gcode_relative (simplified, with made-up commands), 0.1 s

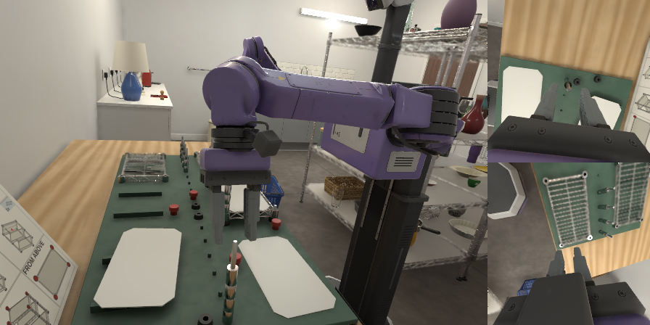R 443 -296 263, 21 0 -98, 98 3 21, 20. L 624 469 172, -1 27 -96, 100 3 0, 40. Base. Camera 728 832 407, -27 -91 -32, -96 25 10

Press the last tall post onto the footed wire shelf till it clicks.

T2 G91 G1 X0.0 Y2.2 Z-13.6
